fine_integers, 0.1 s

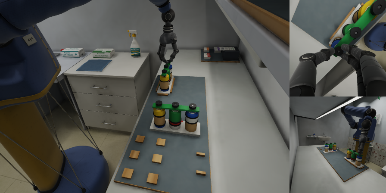R 847 122 167, 0 0 -100, -98 -20 0, 18, tips 0 -20 176, 15 19 177, -15 21 177. Camera 561 -896 600, 9 82 -56, 98 -16 -8
84691,12213,16678,24346,-19807,23,1774,0,-2034,17602,1517,1896,17710,-1517,2083,17746

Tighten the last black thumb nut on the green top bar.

84483,12199,16634,19917,-24185,-10,293,0,-555,17003,1517,889,17370,-1517,1004,17389
